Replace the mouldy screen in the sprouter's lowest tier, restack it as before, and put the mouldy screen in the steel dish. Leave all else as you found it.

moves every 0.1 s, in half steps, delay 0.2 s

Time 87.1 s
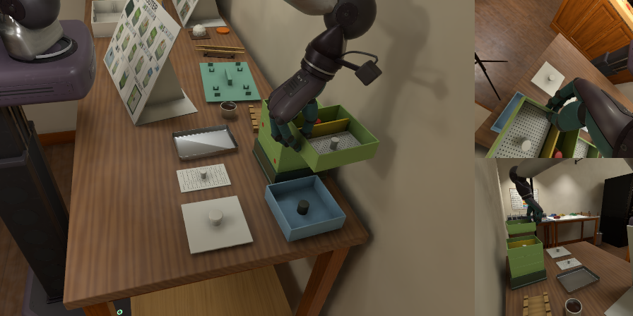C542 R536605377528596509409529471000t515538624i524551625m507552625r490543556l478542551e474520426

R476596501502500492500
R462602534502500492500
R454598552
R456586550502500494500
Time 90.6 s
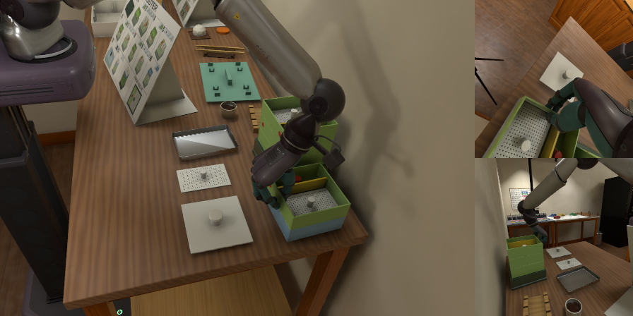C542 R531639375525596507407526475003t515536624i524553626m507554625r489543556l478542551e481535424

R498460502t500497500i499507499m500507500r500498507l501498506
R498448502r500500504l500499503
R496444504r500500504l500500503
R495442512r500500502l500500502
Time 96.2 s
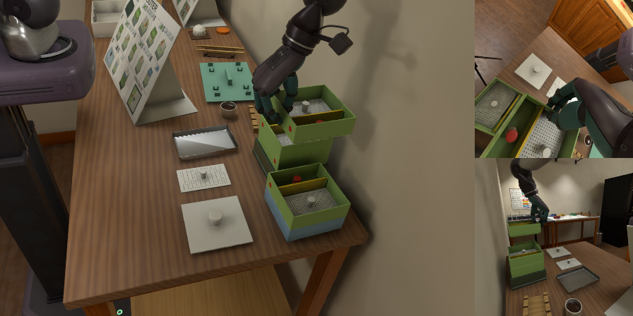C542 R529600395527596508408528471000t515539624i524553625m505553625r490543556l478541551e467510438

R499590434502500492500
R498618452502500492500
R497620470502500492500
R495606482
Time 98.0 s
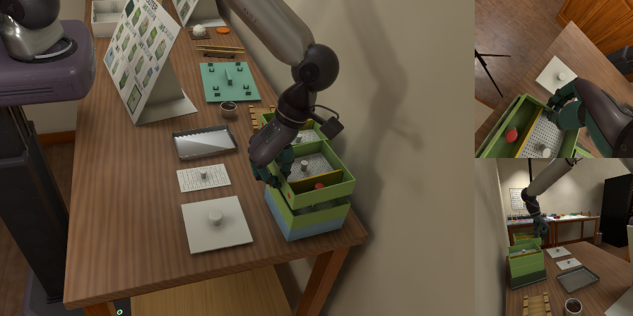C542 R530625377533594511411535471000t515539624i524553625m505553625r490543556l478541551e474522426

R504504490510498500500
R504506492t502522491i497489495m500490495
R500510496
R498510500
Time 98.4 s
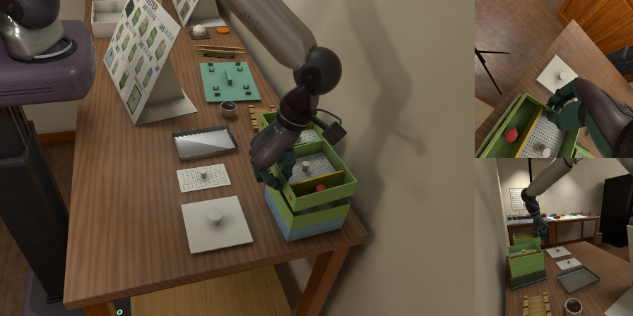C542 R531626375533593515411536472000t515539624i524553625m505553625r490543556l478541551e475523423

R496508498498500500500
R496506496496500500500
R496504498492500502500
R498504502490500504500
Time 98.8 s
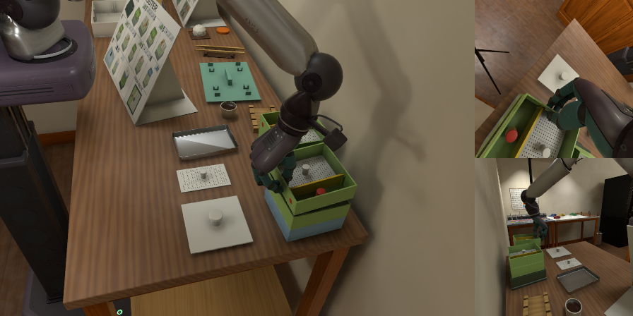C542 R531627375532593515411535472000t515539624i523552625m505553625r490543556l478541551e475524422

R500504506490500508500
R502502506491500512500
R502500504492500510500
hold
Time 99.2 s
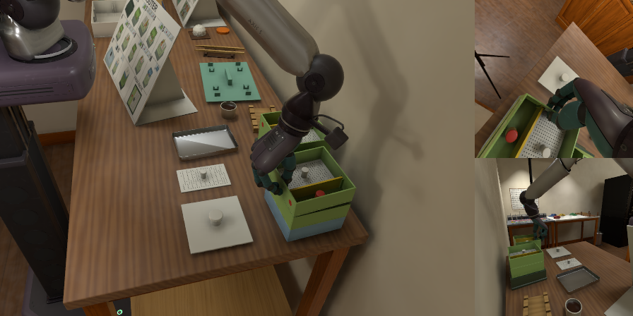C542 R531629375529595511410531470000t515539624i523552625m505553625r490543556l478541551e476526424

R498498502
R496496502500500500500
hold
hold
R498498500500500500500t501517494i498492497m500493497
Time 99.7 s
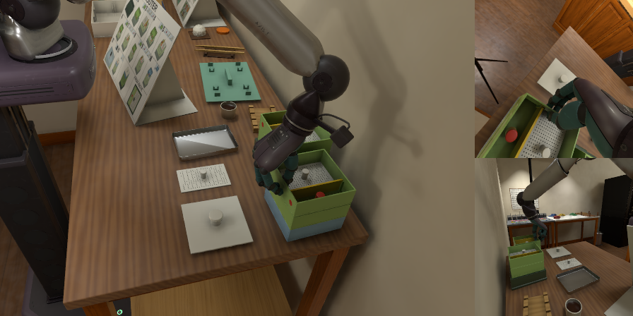C542 R531629375525596508409527469000t515539624i523552625m505552625r490543556l478541551e478529425

R498496500t500506498i499497499m500498499
Rt500499500i500501500m500501500
R498494500t500497500i500503500m500503500
R498494500t500495500i500505500m500505500
R498490500t500490500i501512500m500512500r500498504l500500503
R498476500t500492500i500510500m500510500l500499503
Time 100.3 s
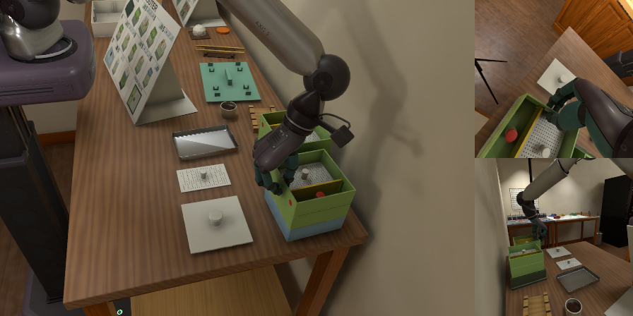C542 R531628375525596508409526469003t514536624i523555625m505555625r490543556l478541551e478529425

R498458500r500498507l501498506
R498448502t501499500m501502500
R496444506l500500503
R493446522r500500502l500500502
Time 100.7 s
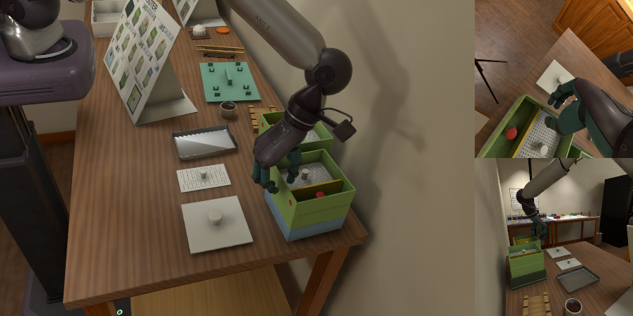C542 R531625375525596508409526469022t514528624i523565625m506565625r490541561l479540556e477527426

R492448542r500500502l500500502
R489448575500502502500
R489450603r500500502
R490464625r500499501
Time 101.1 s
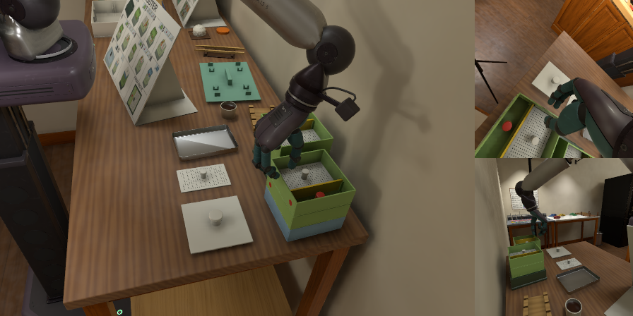C542 R530617379525596508409527469022t515528624i523566625m506566625r490541565l478539559e475522428

R490484635500502502500
R490508635
R490524627500502502500
R489530607500502502500e496498546
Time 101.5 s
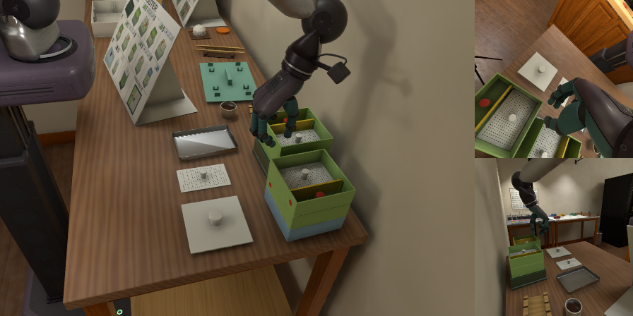C542 R529612397524597508408526470022t515528624i523566625m506566625r490540566l478539559e471515438

R490528581e497502532
R492520548500502502500
R495510524
hold
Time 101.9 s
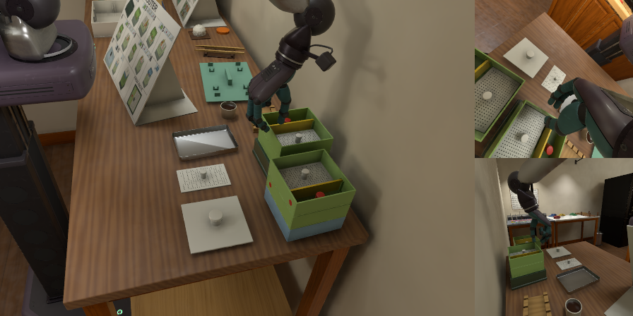C542 R528616413523597507407525471022t515528624i523566625m506566625r490540566l479539559e470514446

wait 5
R498500498
hold
hold
R498512498t500505500i500497500m500496500
R498526498
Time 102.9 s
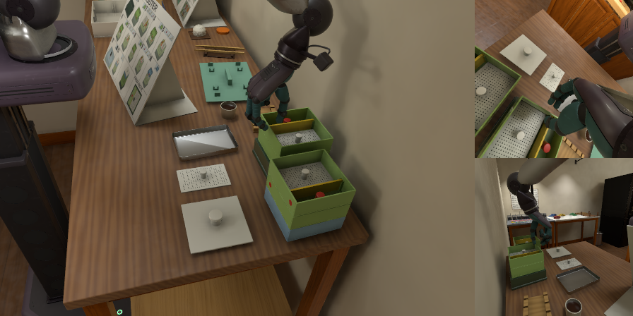C542 R528617415523597507407524471022t515528624i523566625m506566625r490540566l479539559e470514447

R498542498t500505500i500497500m500496500
R498550498t500505500i500496500m500496500
R496548498t500504500m500496500
R496542498t500505500i500496500m500496500
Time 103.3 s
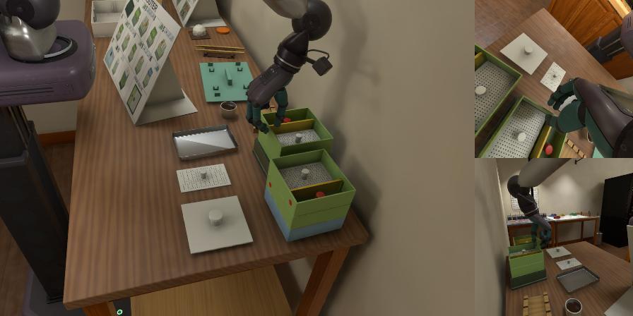C542 R528620415523597507407524471014t515533624i523563625m506562625r490540566l479539559e471516447

R496528498t500505500i500496500m500495500
Rt500503500i500496500m500495500
Rt500500499i500496500m500495500
Rt500499499i500496500m500495500
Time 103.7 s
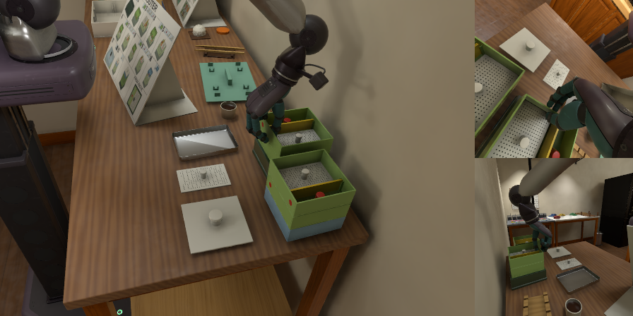C542 R528627415523597507407524471006t515537625i523558625m506557625r490540566l479539559e473519447

Ri500496500m499500500
Ri500496500m500501500
Rt501510497i499498499m500496498r500500499
Rt502518494i498495497m500491496r500500497l500500497
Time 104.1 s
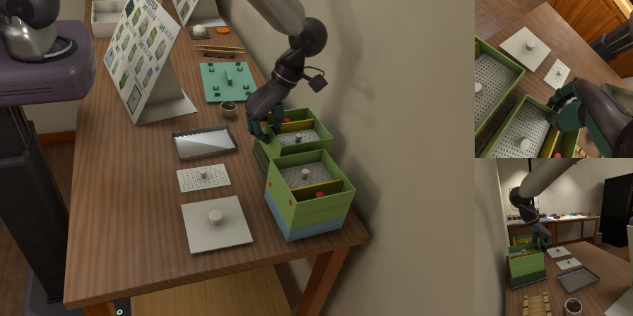C542 R528628415523597507407524471002t515536624i524554625m506553626r490540566l479539559e474520447

R498496500t502523491i498492495m499489494l501500497
R498478500r500500497
R498456496i498491496m498489494r500500497l501501498
R497432486500498496500i498492497l500500498
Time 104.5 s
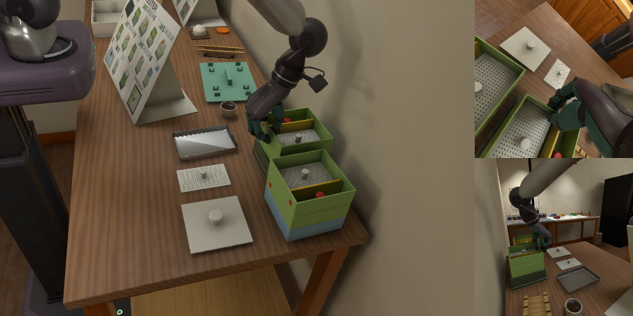C542 R528628415523597507407524471000t515539624i523552624m507552625r490540563l479539557e474520447

R499416472502498494500r500500497l500500498
R499416444502500492500r500500497l500500498
R500426416504500492500
R503446388504500490500r500501498l500501498
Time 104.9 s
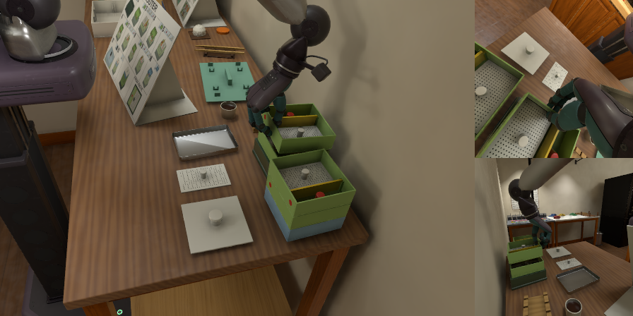C542 R528620413524597507408525471000t515539624i523553625m506552625r490540560l479540555e471516447

R502470370504498490500
R504494362503498488500
R504516364503500488500r499501499l500501499
R503526386502500490500
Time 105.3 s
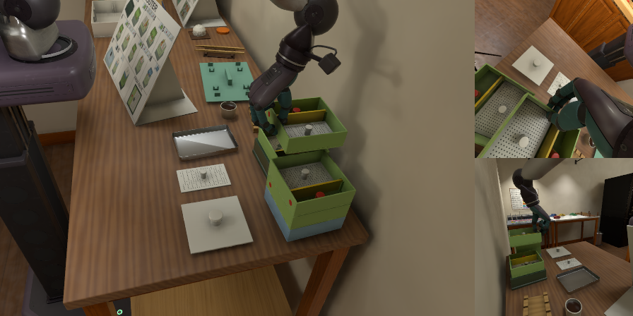C542 R528611399528596509409529471000t515539624i523552625m506552625r491540558l479541552e469512440

R502526412502500492500
R500516446r500501499
hold
hold
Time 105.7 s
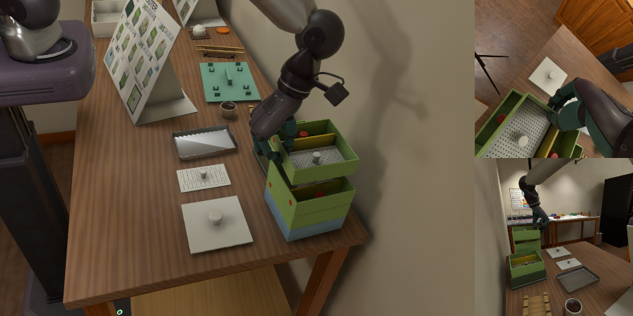C542 R530614380532594511410534471000t515539624i523553625m506552625r490541557l478542552e471516429

R498498498
hold
hold
R502500494502492496500
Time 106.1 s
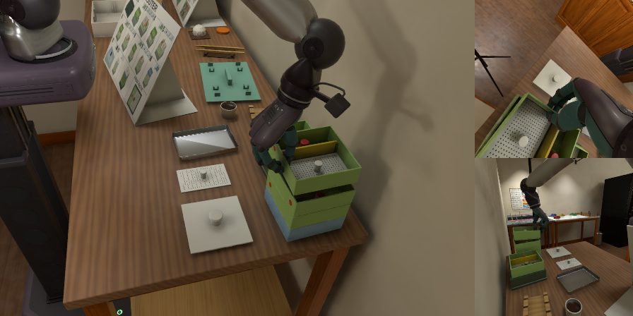C542 R530615377533594511411535471000t515539624i523553625m506552625r490542556l478542551e472517427

R505502488504488496500
R505504488506486496500
R502506492
R500510496e501504486
R498512500e502504490
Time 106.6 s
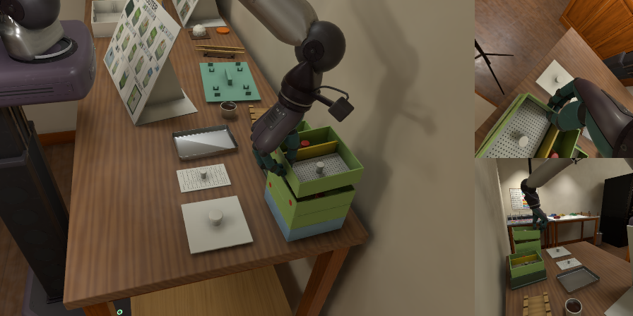C542 R531616375534593514413537467000t515539624i523553625m506552625r490542556l478542551e472518426

R496510498498500500500
R496506496496500502500
R496504498492502502500
R498504502490502504500
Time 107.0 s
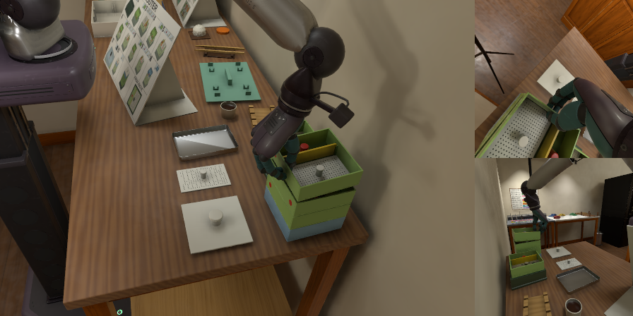C542 R531618375534593515413537466000t515539624i523553625m506552625r490542556l478542551e472518424

R500502504488500509500
R502502506491500512500
hold
hold
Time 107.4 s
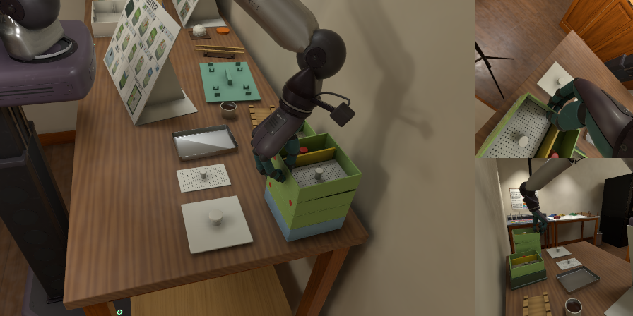C542 R531619375530595510412532465000t515539624i523553625m506552625r490542556l478542551e473520426

R498498502498500502500
hold
hold
hold
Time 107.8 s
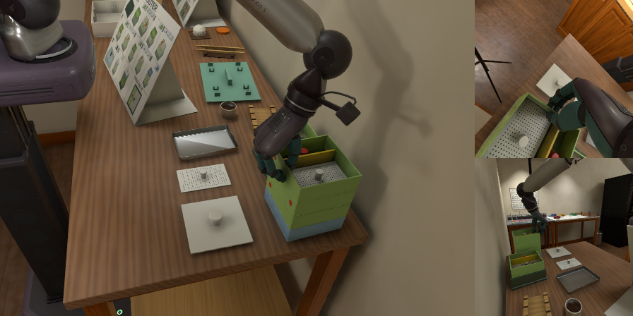C542 R531619375527596508411528464000t515539624i523553625m506552625r490542556l478542551e475522427

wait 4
Rt500511496i499496498m500495497
Rt499500500i500499500m500499500
Rt500498500i500502500m500502500
R498496502t500496500i500504500m500504500
R498494502t500490500i501512501m500514500r500499502l500499501
R498490502t500487500i500514500m500515500l500498504
R496472500t500491500i500510500r500499506l500499503
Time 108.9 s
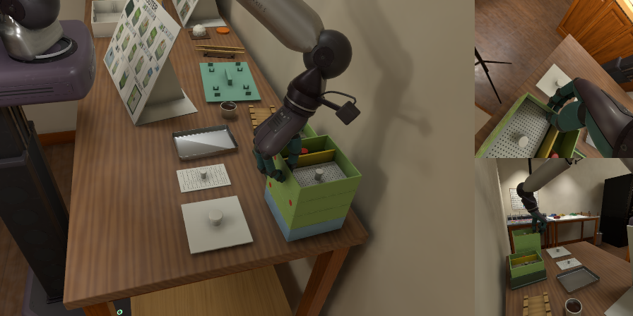C542 R531619375526596508411528464003t515536624i523555625m506554625r490542556l478542551e475522427

R496454500500498500500t500497500i500505500r500499504l501499506
R498440500500490500500
R498438502498480500500r500500502l501499504
R498446508496468498500r500500502
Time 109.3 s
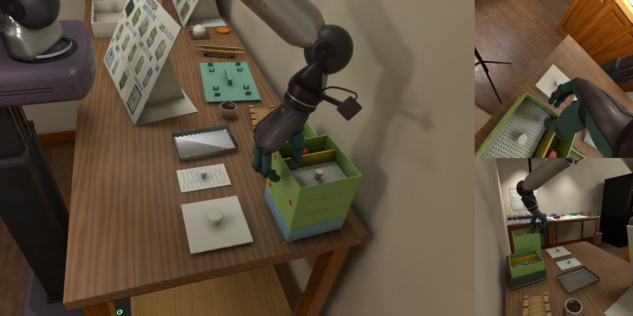C542 R531616375526596508411528464028t515525624i523567625m506568625r490540561l478540555e474521428

R499454512494458498500r500500502
R497464518494452496500r500500502
R499470524494448496500r500500502
R499474528494448496500r500500502
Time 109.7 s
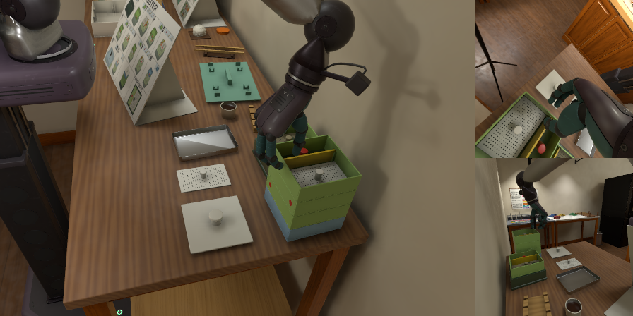C542 R531607376526596510417527452028t515526624i523568625m506569625r490540564l479539559e471515430

R499478530492446498500
R499480532492448498500
R499482532492446498500
R500484534492448496500
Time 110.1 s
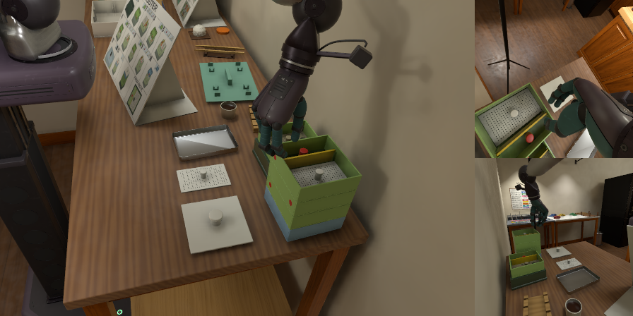C542 R531603380524596514433527430028t515526624i523568625m506569625r490540566l479539559e466509434

R500488534492448496500
R500490536494448496500
R500492536494446496500
R502494538494446496500
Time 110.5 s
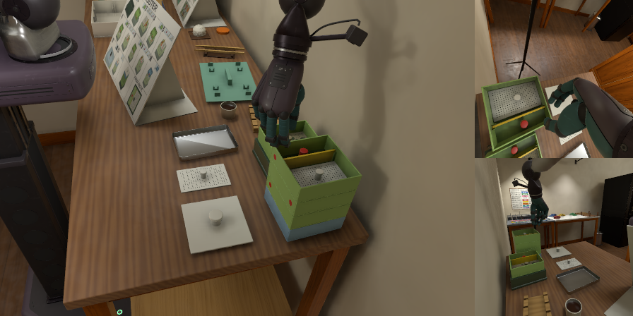C542 R531601385521596516456524413028t515526624i523568625m506569625r490540566l479539559e461503438

R502498538492446496500
R502500536492448496500e472476501
R504502536492448498500
R504504536494448498500
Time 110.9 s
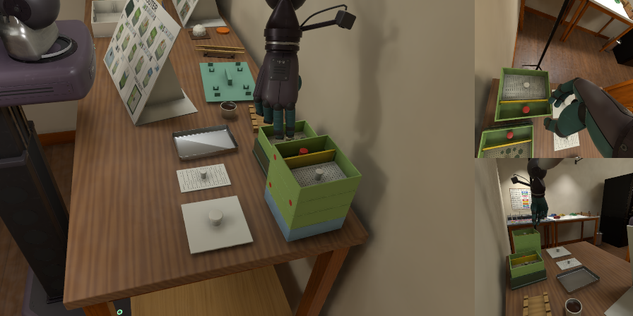C542 R532600391518597518483521404028t515526624i523568625m506569625r490540566l479539559e456499440

R504506536494448498500
R504508536494446496500
R504510536494446496500
R506512534494446496500
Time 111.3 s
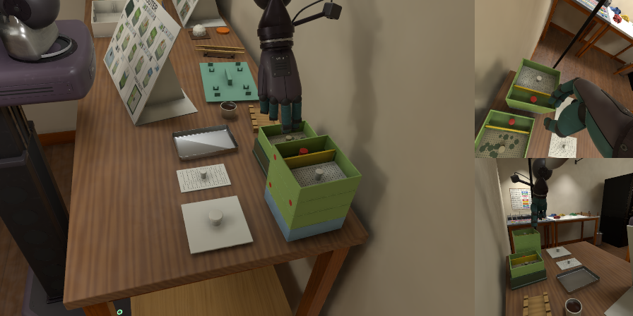C542 R532601396513597519510518402028t515526624i523568625m506569625r490540566l479539559e452496440

R505514532494448496500
R505516532494448496500
R505518532494448496500
R507518532492446496500
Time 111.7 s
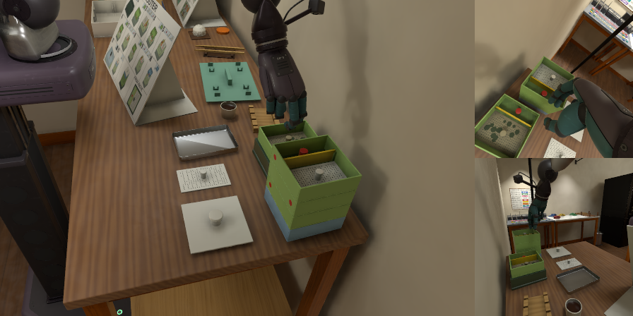C542 R533603402509598519538514409028t515526624i523568625m506569625r490540566l479539559e450494439

R507520530492448496500
R507520528492446496500
R507522528494448496500
R507522526494448496500
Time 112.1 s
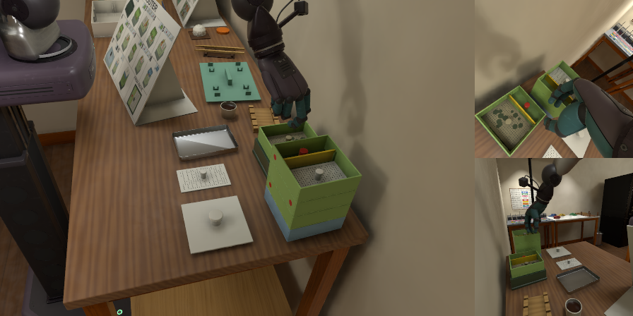C542 R534606406506598517562510422028t515526624i523568625m506569625r490540566l479539559e449493436

R507522526494448496500
R507524526494446496500
R507524526494446496500
R509524526494446496500
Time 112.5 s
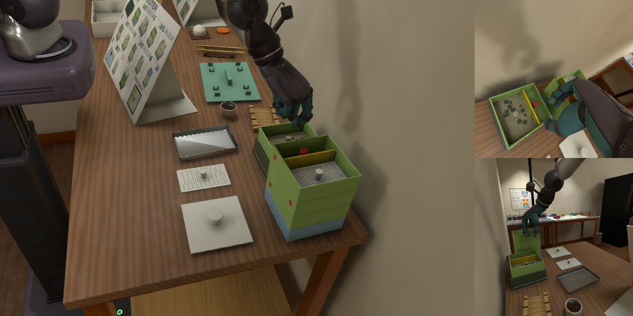C542 R536610410503599514581506442028t515526624i523568625m506569625r490540566l479539559e450494430

R509524524494448496500
R509526524494448496500
R509526524494448496500
R507526524494448496500
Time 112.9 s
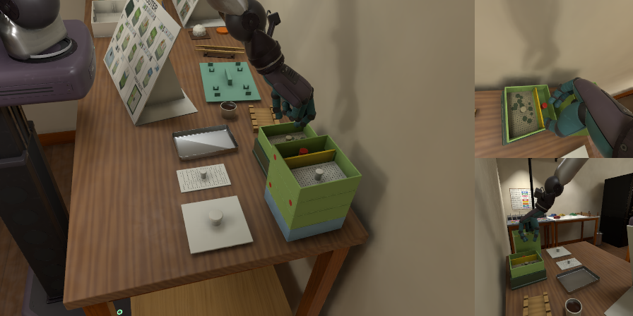C542 R537614414500599511594504467028t515526624i523568625m506569625r490540566l479539559e450497420

R509526522494446496500
R507526522494446496500
R507526522496446496500
R509524524496448496500
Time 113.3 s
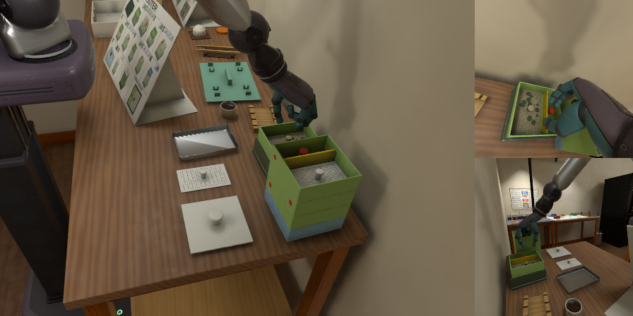C542 R539618418499600507600502495028t515526624i523568625m506569625r490540566l479539559e451502406

R507524524496448496500
R507524524494448496500
R507524522494450496500e498596414
R505520518496458496500
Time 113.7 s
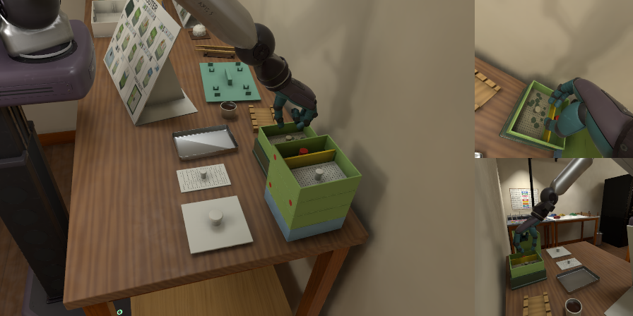C542 R540622421499600504597501523028t515526624i523568625m506569625r490540566l479539559e451513390

R503516514496466496500
R500510508498478498500
hold
hold
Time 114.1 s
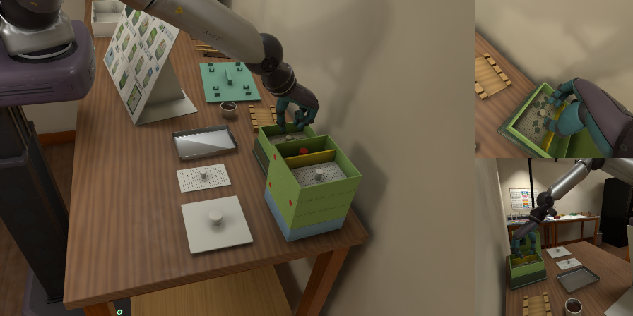C542 R542626424500600501589500546028t515526624i523568625m506569625r490540566l479539559e451526379

hold
hold
hold
R498510502t500505500i500496500m500496500
